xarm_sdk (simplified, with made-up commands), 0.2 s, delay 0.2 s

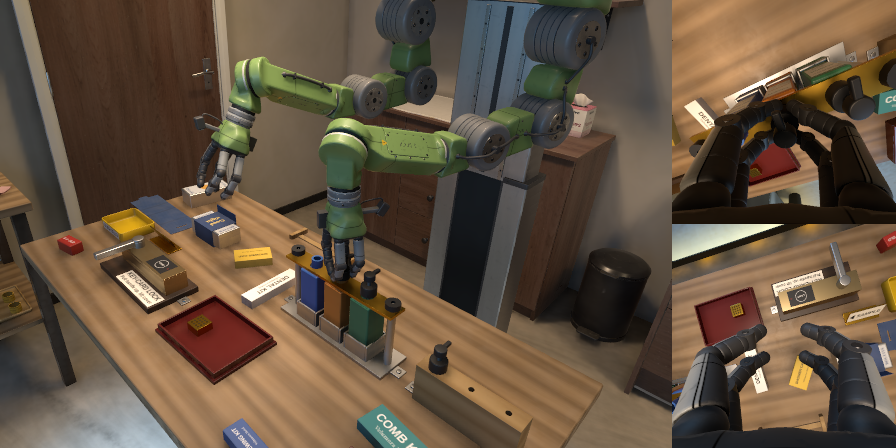R 620 -274 1061, 46 -6 -88, -24 -97 -6, 37, tips 18 -26 146, 18 26 146, -18 26 146, -18 -26 146. L 554 59 976, -1 0 -100, 43 90 0, 3, tips 19 10 145, 18 -10 146, -18 -7 145, -18 10 145. Base. Camera 1130 599 1496, -63 -62 -47, -71 71 3
right.set_servo_cartesian([620.5, -274.4, 1060.7, -176.3, -27.7, -15.4])
right.set_gripper_position(248)
right.move_thumb(18.0, -26.4, 146.5)
right.move_index(18.4, 26.4, 146.5)
right.move_middle(-18.4, 25.8, 146.2)
right.move_ring(-18.4, -25.6, 146.0)
left.set_servo_cartesian([554.3, 58.8, 976.1, -180.0, -0.5, 154.4])
left.set_gripper_position(23)
left.move_thumb(19.3, 9.8, 145.0)
left.move_index(18.4, -9.6, 145.6)
left.move_middle(-18.4, -7.5, 145.1)
left.move_ring(-18.4, 9.8, 145.5)
base.move(0.0, 0.0, 0.0)

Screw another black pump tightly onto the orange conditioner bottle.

right.set_servo_cartesian([620.3, -274.2, 1060.8, -176.4, -27.7, -15.4])
right.set_gripper_position(251)
right.move_thumb(18.0, -26.5, 146.4)
right.move_index(18.4, 26.9, 146.4)
right.move_middle(-18.4, 25.9, 146.1)
left.set_servo_cartesian([554.4, 59.2, 977.2, -180.1, -0.1, 102.2])
left.set_gripper_position(0)
left.move_thumb(18.5, -0.2, 140.0)
left.move_index(18.4, 8.0, 136.7)
left.move_middle(-18.4, 9.3, 136.1)
left.move_ring(-18.4, -7.1, 137.4)
